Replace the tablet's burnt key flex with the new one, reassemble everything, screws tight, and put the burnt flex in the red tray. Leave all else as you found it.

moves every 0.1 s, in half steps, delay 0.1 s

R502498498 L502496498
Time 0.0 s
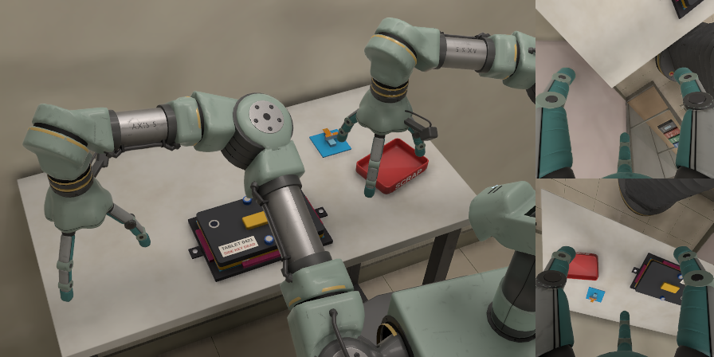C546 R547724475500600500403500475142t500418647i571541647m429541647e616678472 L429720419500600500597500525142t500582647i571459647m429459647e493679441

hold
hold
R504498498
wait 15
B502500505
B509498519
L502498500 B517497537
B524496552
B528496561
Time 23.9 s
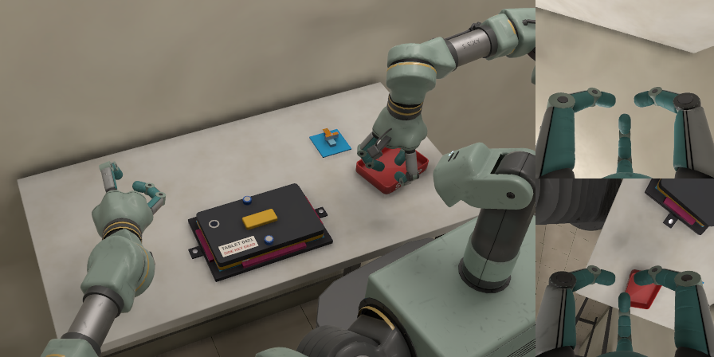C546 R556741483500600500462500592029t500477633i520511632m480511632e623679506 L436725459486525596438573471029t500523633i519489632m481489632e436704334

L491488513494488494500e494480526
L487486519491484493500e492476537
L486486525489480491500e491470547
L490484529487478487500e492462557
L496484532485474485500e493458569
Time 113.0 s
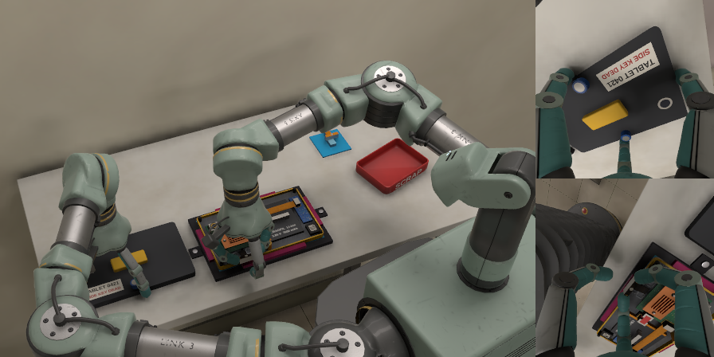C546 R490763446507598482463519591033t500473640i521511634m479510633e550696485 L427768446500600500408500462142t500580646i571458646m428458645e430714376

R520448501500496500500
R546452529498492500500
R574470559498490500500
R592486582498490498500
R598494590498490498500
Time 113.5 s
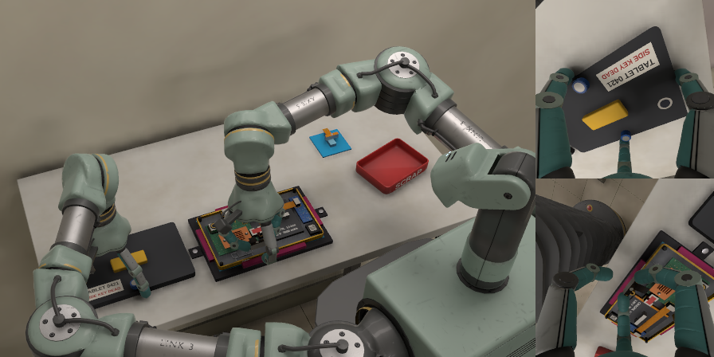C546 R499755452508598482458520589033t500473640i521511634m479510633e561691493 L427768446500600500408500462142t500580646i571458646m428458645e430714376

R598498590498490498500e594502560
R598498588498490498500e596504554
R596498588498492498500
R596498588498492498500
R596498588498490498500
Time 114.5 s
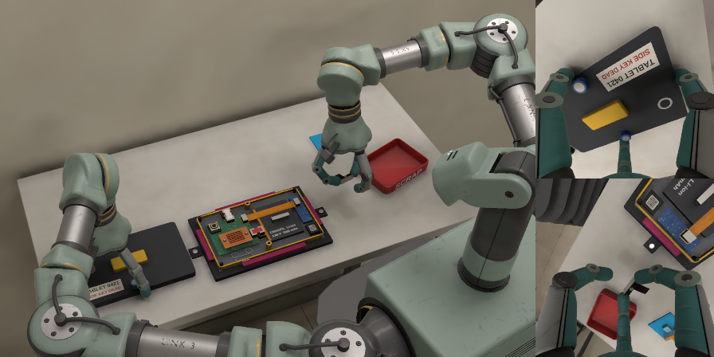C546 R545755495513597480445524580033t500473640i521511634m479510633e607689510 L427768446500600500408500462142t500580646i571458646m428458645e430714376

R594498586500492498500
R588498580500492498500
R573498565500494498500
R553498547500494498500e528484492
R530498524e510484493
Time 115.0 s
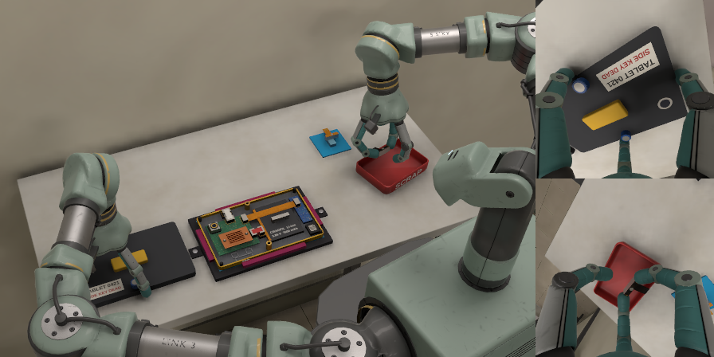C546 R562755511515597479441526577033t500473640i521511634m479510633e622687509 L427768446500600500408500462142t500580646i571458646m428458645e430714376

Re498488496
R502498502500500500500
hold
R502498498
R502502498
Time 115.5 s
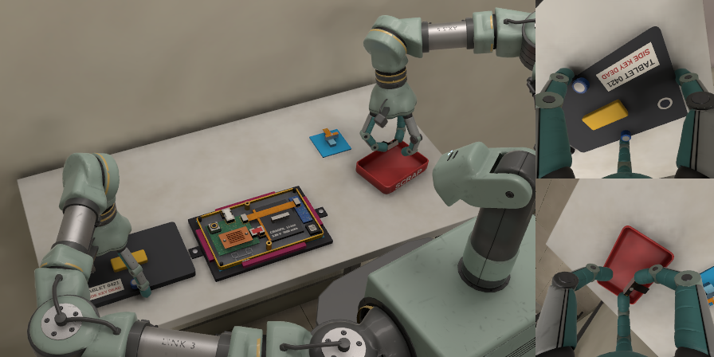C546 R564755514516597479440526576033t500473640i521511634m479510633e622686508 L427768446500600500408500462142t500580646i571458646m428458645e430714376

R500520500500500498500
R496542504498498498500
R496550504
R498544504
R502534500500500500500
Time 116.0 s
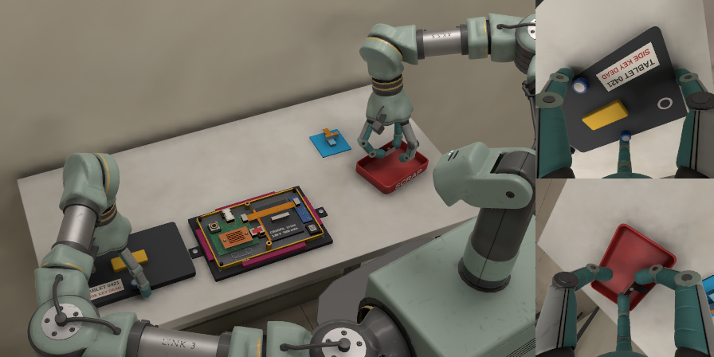C546 R563763515517596478440528575033t500473640i521511634m479510633e620690510 L427768446500600500408500462142t500580646i571458646m428458645e430714376

R506526496
R509520491
R509516491
R508512493
R504506496
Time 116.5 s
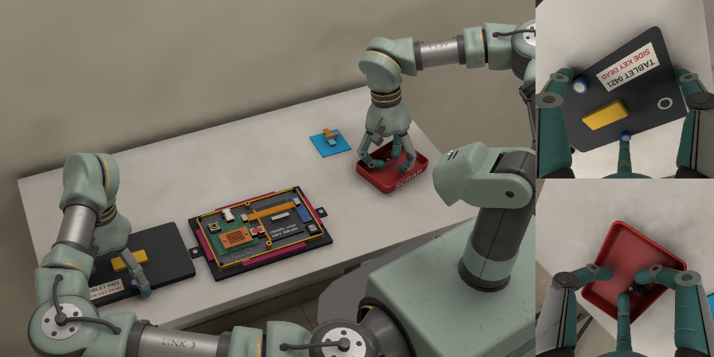C546 R564768514517596479440528575033t500473640i522511634m479510633e621693511 L427768446500600500408500462142t500580646i571458646m428458645e430714376

hold
hold
hold
hold
hold
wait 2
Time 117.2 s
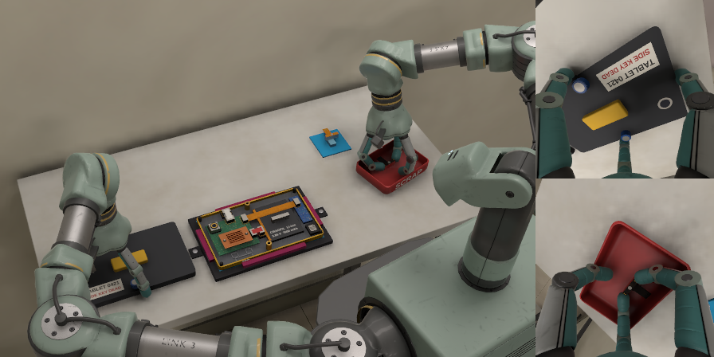C546 R564768513517596479440528575033t500473640i522511634m479509633e621694511 L427768446500600500408500462142t500580646i571458646m428458645e430714376

Ri491498495m509498495
Ri499500500m501500500 Lm522507506
Rt500498500i501501500m499501500
R502498498t500497500i503502500m497502500 Lm523507506
Rt500495500i504502500m496503500
Rt500493498i506504500m494504500
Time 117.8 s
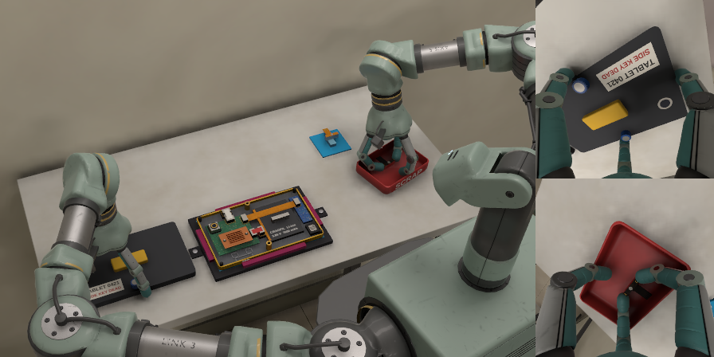C546 R564768513517596479440528575039t500470640i524512634m477511633e621694511 L427768446500600500408500462142t500580646i571458646m428458645e430714376

Rt500497495i502502499m497503499
Rt500501494m499502499
Rt500504496
Rt500503498m501501500
Rt500502499
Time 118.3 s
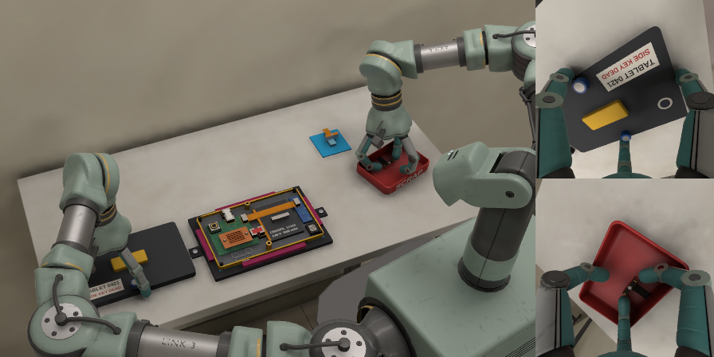C546 R564768513517596478440528575043t500470633i526515633m474514632e621694511 L427768446500600500408500462142t500580646i571458646m428458645e430714376

hold
Ri499501500
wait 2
R502496498
R502490498500502500500
R502478498502504500500
R502464498506506502500
R502448498513506507500
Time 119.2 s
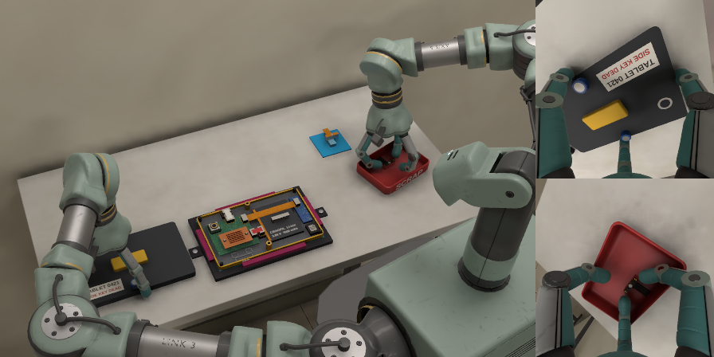C546 R564764513516597480442526577043t500470633i526515633m474514632e622692510 L427768446500600500408500462142t500580646i571458646m428458645e430714376

R487444509517510511500
R458456527519514513500 L502496498
R429474545519518513500
R412492556517518511500
R406500558515518509500
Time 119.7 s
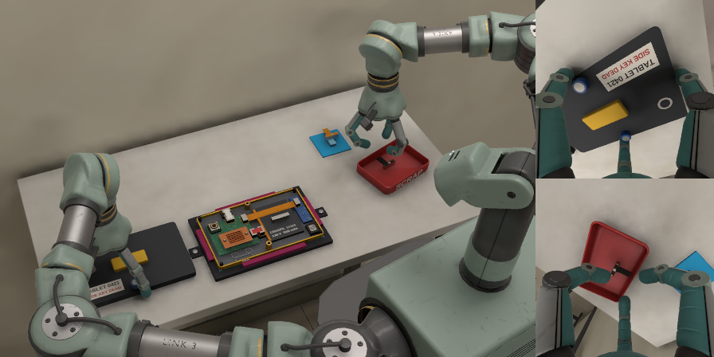C546 R553757521507599492449511585043t500470633i526515633m474514632e617688509 L427768446500600500408500462142t500580646i571458646m428458645e430714376

R410504558515516509500
R423504549513514509500
R442502536511510507500
R465500522506508506500
R485500511
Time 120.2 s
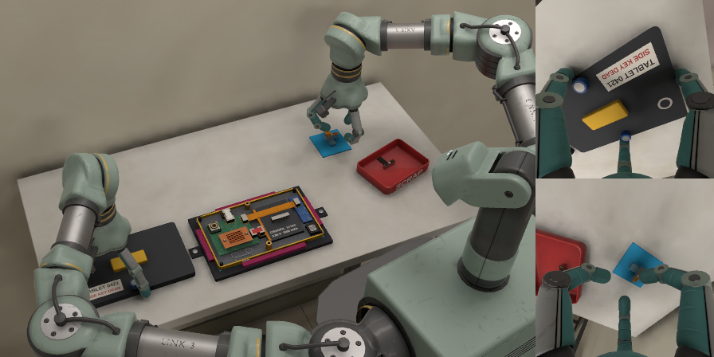C546 R536759531501600499458501591043t500470633i526515633m474515632e603691510 L427768446500600500408500462142t500580646i571458646m428458645e430714376

hold
hold
hold
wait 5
R502512498500504500500
R500526498500508500500
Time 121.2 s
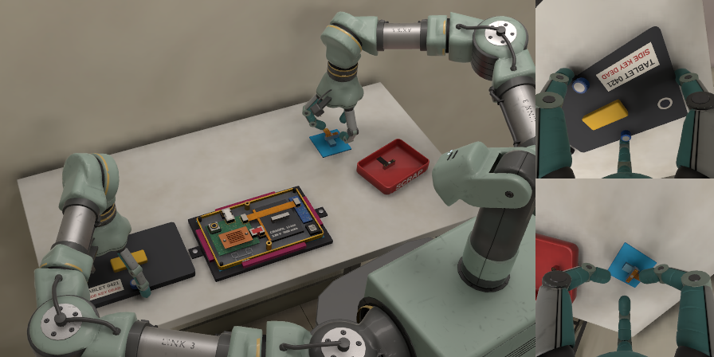C546 R535759532500600500459500591043t500470633i526515633m474515632e602691510 L427768446500600500408500462142t500580646i571458646m428458645e430714376

R500532498500508500500
R502528500
R502522500
R504518500
R504512498
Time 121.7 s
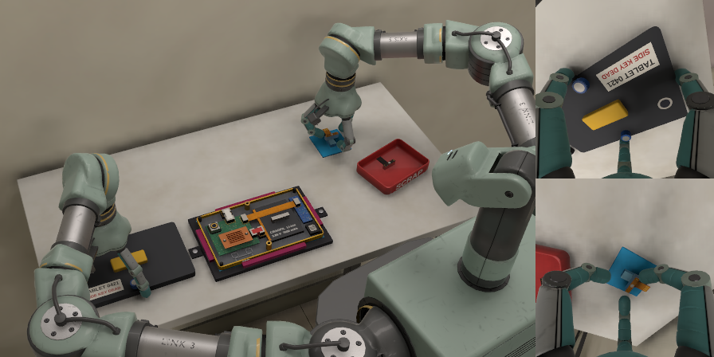C546 R535766532500600500462500593043t500470633i526515633m474515632e602695511 L427768446500600500408500462142t500580646i571458646m428458645e430714376

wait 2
R502496500
hold
Rt500505500i497498500m504498500
Rt500506500i496497500
Ri496497500m504498500
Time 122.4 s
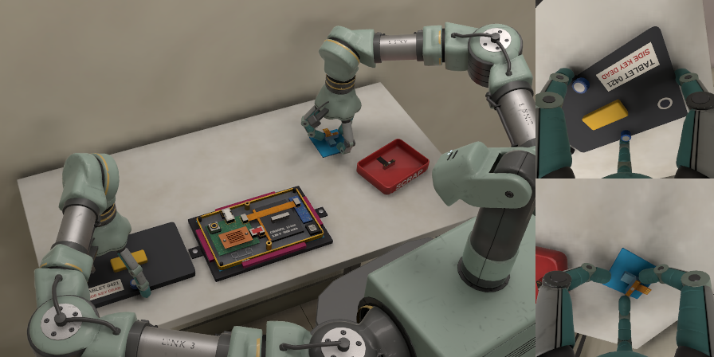C546 R535767532500600500462500593039t500473633i524514633m476514632e602696511 L427768446500600500408500462142t500580646i571458646m428458645e430714376

Rt500499500i499499500m501500500
Rt500501498i497498498m503498498
Rt500504497i494497496m506496496
Rt500506497i491495495m509495495
Lm523506506
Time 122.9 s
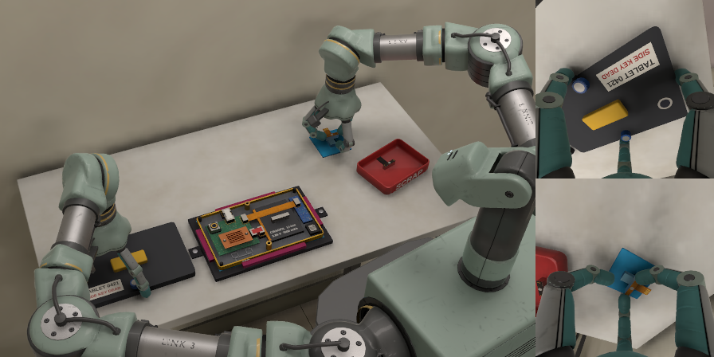C546 R535767532500600500462500593031t500478631i522511632m479510631e602696511 L427768446500600500408500462142t500580646i571458646m428458645e430714376

hold
hold
hold
Rt500496503i498502501m502503501
Ri498503502m502503502
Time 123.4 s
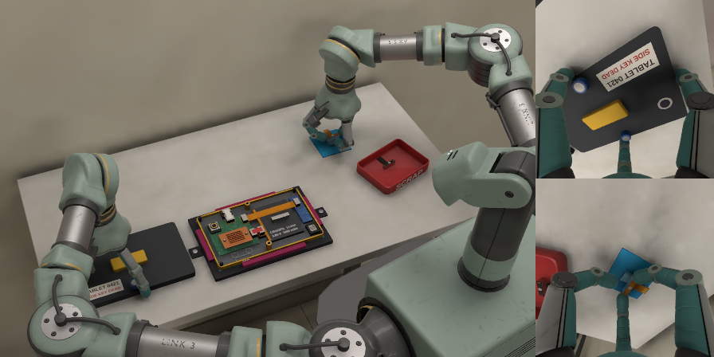C546 R535767532500600500462500593028t500481630i522509631m479509631e602696511 L427768446500600500408500462142t500580646i571458646m428458645e430714376

Rm502503502
Ri497502501
Ri497502500m503501500
hold
R502494498i496500499
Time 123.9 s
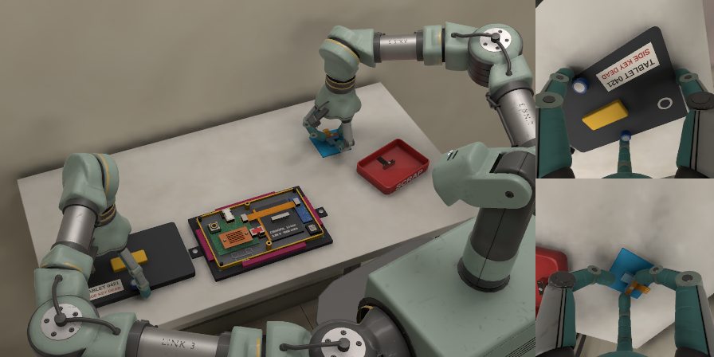C546 R535767532500600500462500593032t500477632i521513634m479512634e602695511 L427768446500600500408500462142t500580646i571458646m428458645e430714376

R502488498i496500498m504500498
R502480498
R504478500i496499498m504499498
R504484500i496499497
Ri495498497m505499497
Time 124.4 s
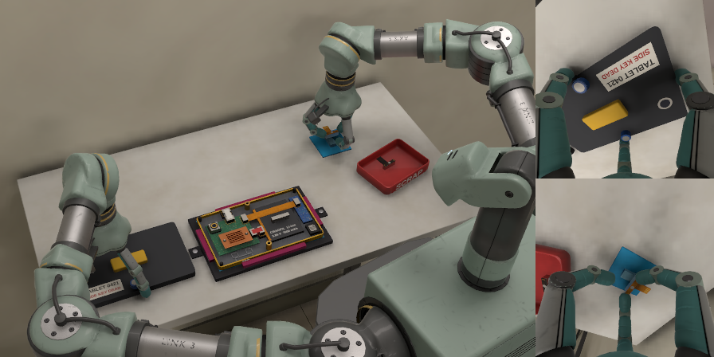C546 R535764532500600500462500593032t500477632i521513634m479513634e602694510 L427768446500600500408500462142t500580646i571458646m428458645e430714376

Rm505499497
hold
R502496498m506498497
Ri494499497
hold
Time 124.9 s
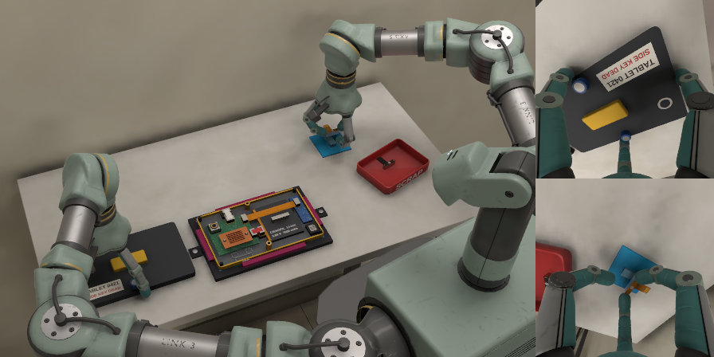C546 R535763532500600500462500593032t500477632i521512633m479512633e602693510 L427768446500600500408500462142t500580646i571458646m428458645e430714376

hold
Ri493499497m507499497
hold
hold
Rt500500501
R504496498
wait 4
R502498500
hold
hold
hold
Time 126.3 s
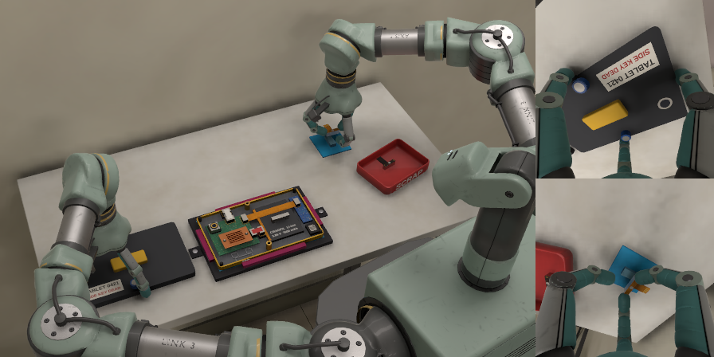C546 R535763532500600500462500593032t500477633i521512633m479511633e602693510 L427768446500600500408500462142t500580646i571458646m428458645e430714376

hold
hold
Lm522506506
R504498500
hold
Lm523506506
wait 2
R500472494
R495450484
R479446451496500498500
R462464416492500497500 Lm522506506
R447480393490500497500
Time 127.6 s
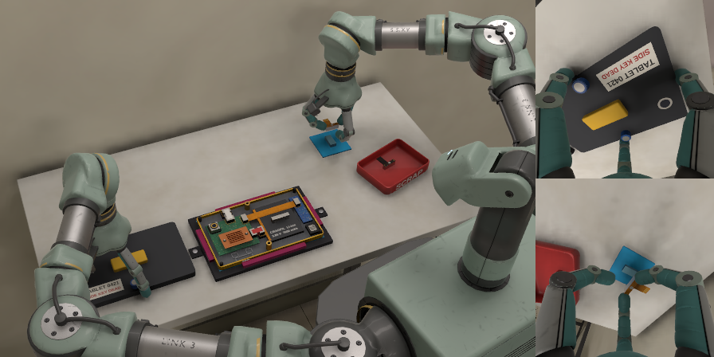C546 R531756525501600498462502593032t500477633i521512633m479511633e599689508 L427768446500600500408500462142t500580646i571458646m428458645e430714376

R442488386490500497500
R442492384490500497500 Lm523506506
R444494383490500495500
R444494385488500495500
R444494385488500497500
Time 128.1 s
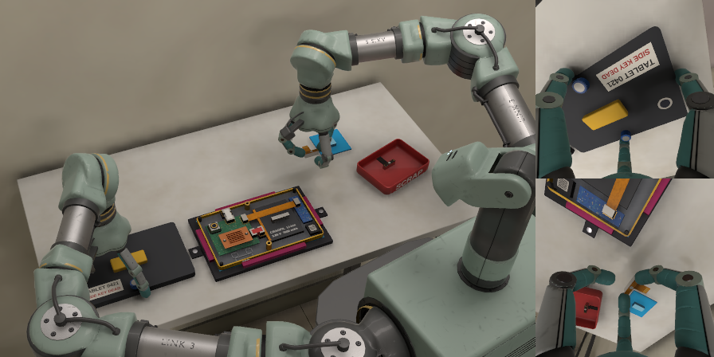C546 R519754501505599491462510592032t500477633i521512633m479511633e585687505 L427768446500600500408500462142t500580646i571458646m428458645e430714376

R444492385488500497500
R444492385490498497500
R444492385490498497500
R444494385490500497500 Lm522506506
R444492385488500497500
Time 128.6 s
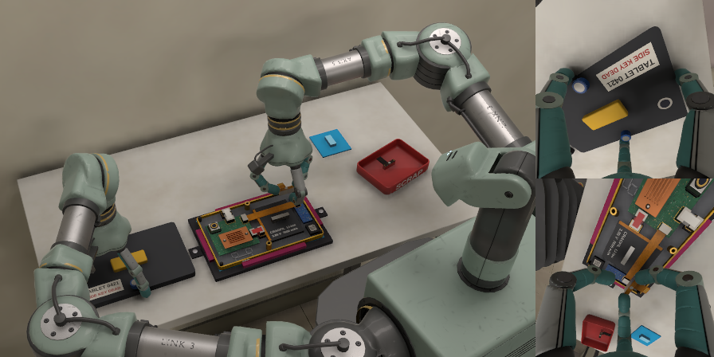C546 R504753472508598482462520591032t500477633i521512633m479511633e568688497 L427768446500600500408500462142t500580646i571458646m428458645e430714376

R444496385488500497500
R447506391488500497500 Lm523506506
R453520399488500497500
R463526422490500497500
R474524446492500499500
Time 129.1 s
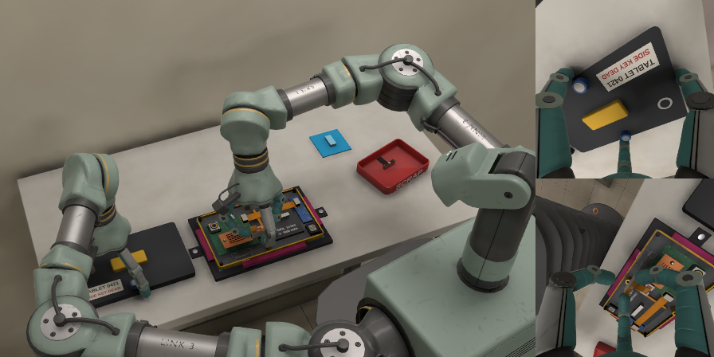C546 R493755449512596474463529588032t500477633i521512633m479511633e552694486 L427768446500600500408500462142t500580646i571458646m428458645e430714376

R488514471
hold
Lm522506506
hold
hold
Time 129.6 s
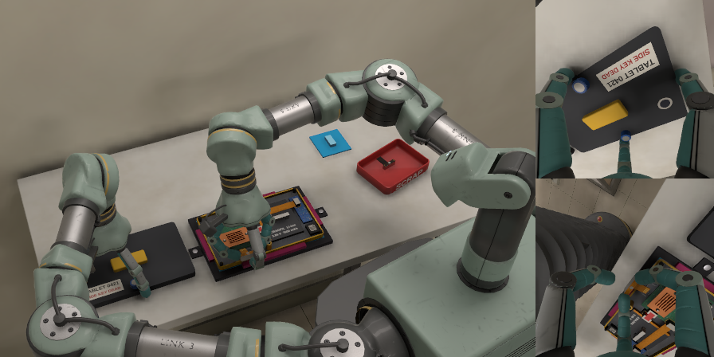C546 R490758444512595471463531588032t500477633i521512633m479511633e550696485 L427768446500600500408500462142t500580646i571458646m428458645e430714376

Lm523506506
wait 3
R502510502 Lm522506506
R500522506498500500500
R501524508
R499516508500502500500 Lm523506506
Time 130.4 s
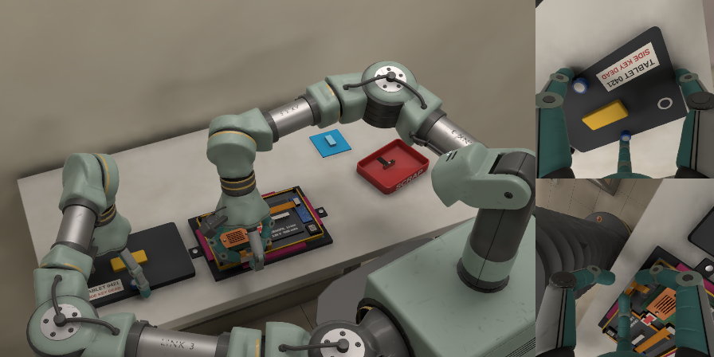C546 R490761445512595470463532587032t500477633i521512633m479511633e550698485 L427768446500600500408500462142t500580646i571458646m428458645e430714376

R499508508504502502500
R500506506510500505500
R500504506515500507500 Lm522506506
R501502508515500507500
R499502508514500505500
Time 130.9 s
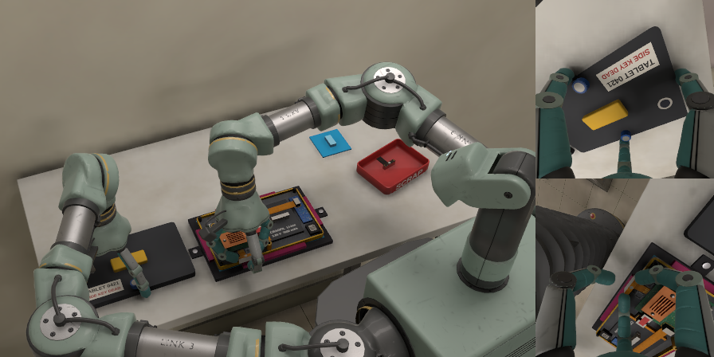C546 R489763448508597478463523590032t500477633i521512633m479511633e550697485 L427768446500600500408500462142t500580646i571458646m428458645e430714376

R499502510512500505500 Lm523506506
R501502508510500505500
R500502506510500505500
R502502502516500507500 Lm522506506
R504504498521500509500
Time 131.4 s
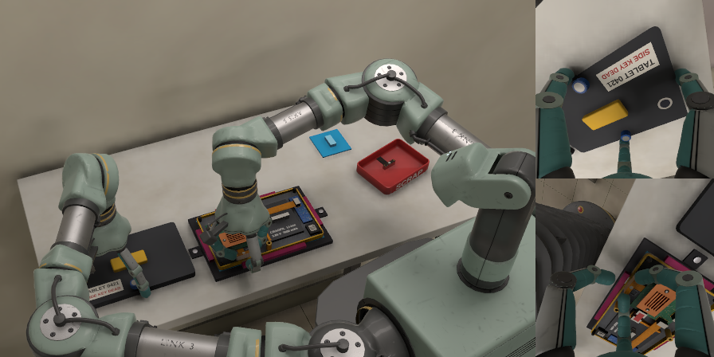C546 R488764449504599489462512592031t500477633i521511633m479511633e550695484 L427768446500600500408500462142t500580646i571458646m428458645e430714376

R504504496521500509500
R504504496516500507500 Lm523506506
R504502496510500505500
hold
Lm522506506
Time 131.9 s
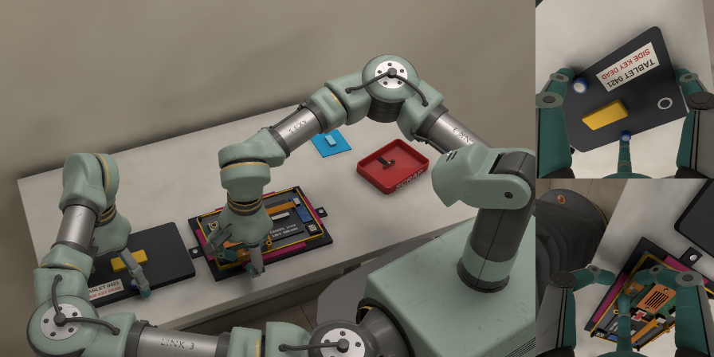C546 R488765449500600498462501592032t500477633i521512633m478511633e549692483 L427768446500600500408500462142t500580646i571458646m428458645e430714376

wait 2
Ri496499499m504500499 Lm523506506
Ri499500500m501500500
Rt500498500i501501500m499501500
Rt500497500i503502500m497502500 Lm522506506
Rt500495500i504502500m496502500
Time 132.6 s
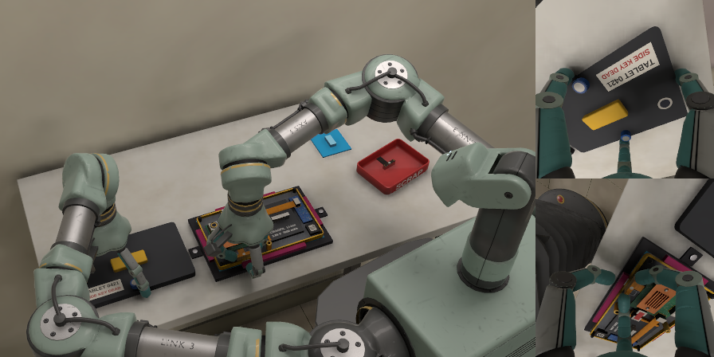C546 R488765449500600498462502592035t500475633i522513633m477512633e549692483 L427768446500600500408500462142t500580646i571458646m428458645e430714376

Rt500492500i507504501m493504501
Rt500493501 Lm523506506
Rm497503501
hold
Rm500501500 Lm522506506
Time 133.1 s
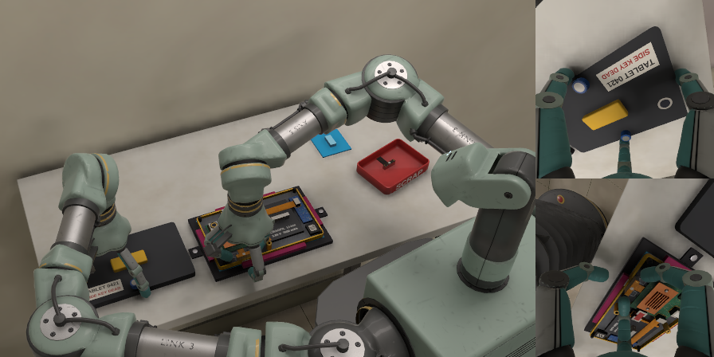C546 R488765449500600498462502592050t500467635i529516634m471517634e549692483 L427768446500600500408500462142t500580646i571458646m428458645e430714376

R502496500
hold
Lm523506506
R504496500
R504490500
R504480500 Lm522506506
R508470505502500500500
R517466517
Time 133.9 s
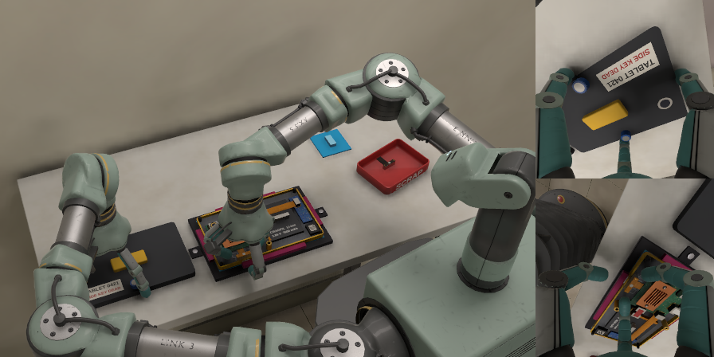C546 R489762450500600499462501592050t500467634i529516634m471517634e550690483 L427768446500600500408500462142t500580646i571458646m428458645e430714376

R535470538504500500500 Lm523506506
R550480561
R561490574
R561494576
R554494565 Lm522506506
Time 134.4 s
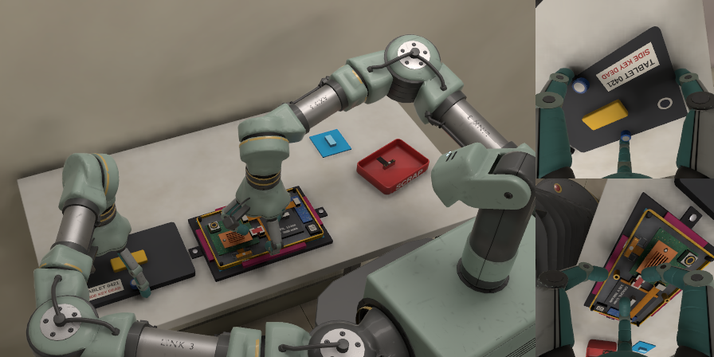C546 R500759464500600500462500592050t500467634i529516634m471517634e562686492 L427768446500600500408500462142t500580646i571458646m428458645e430714376

R541494547
R526496528
Lm523506506
R506498504
hold
